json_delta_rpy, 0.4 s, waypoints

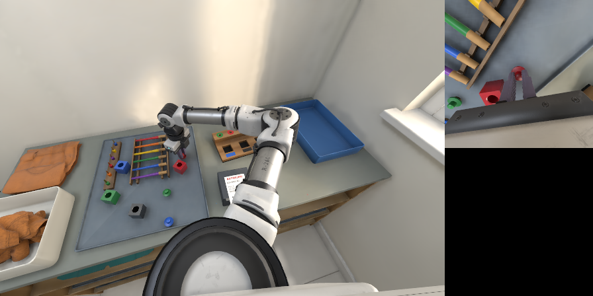R 713 140 852, 1 0 -100, 87 -49 1, 13. Base. Camera 245 -6 1461, 62 -5 -78, -7 -100 0

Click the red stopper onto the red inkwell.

{"arm": {"position": {"x": -13.0, "y": 0.9, "z": 45.7}, "rotation": {"roll": 0.0, "pitch": 0.1, "yaw": -0.8}, "grip": 0.00}}
